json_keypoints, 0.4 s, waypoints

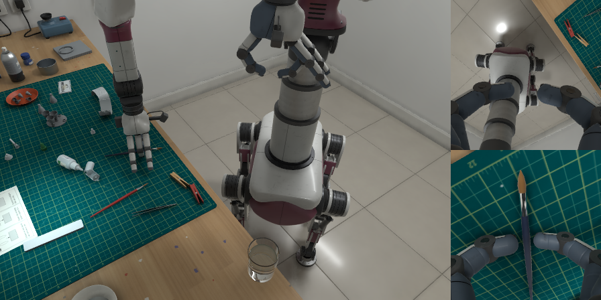R 332 -468 4, 13 5 -99, 90 41 14, 15, tips 0 -17 127, 23 103 129, 0 15 130, -23 103 129. L 452 -86 397, 0 0 -100, 0 -100 0, 22, tips 0 21 129, 23 -103 129, 0 -19 131, -23 -103 129. Camera 1047 -59 756, -71 -14 -69, -20 98 1
{"right": {"points": [317.0, -474.3, 122.5, 316.6, -474.9, 1.3, 347.8, -460.8, 6.1], "thumb": [0.0, -16.9, 127.2], "index": [23.0, 102.7, 129.0], "middle": [0.0, 15.4, 130.4], "ring": [-23.0, 102.7, 129.0]}, "left": {"points": [451.5, -85.9, 516.9, 451.6, -107.1, 396.9, 451.5, -64.8, 396.9], "thumb": [0.0, 20.9, 128.7], "index": [23.0, -102.8, 128.9], "middle": [0.0, -19.2, 130.6], "ring": [-23.0, -102.8, 128.9]}}

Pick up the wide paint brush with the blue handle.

{"right": {"points": [317.2, -474.4, 121.7, 322.4, -472.3, 1.3, 343.0, -463.0, 4.5], "thumb": [0.0, -12.8, 129.3], "index": [23.0, 103.1, 129.3], "middle": [0.0, 7.1, 130.8], "ring": [-23.0, 103.1, 129.3]}, "left": {"points": [452.0, -86.5, 516.6, 452.0, -107.7, 396.6, 452.0, -65.4, 396.5], "thumb": [0.0, 20.9, 128.5], "index": [23.0, -103.3, 129.2], "middle": [0.0, -19.1, 130.3], "ring": [-23.0, -103.3, 129.2]}}
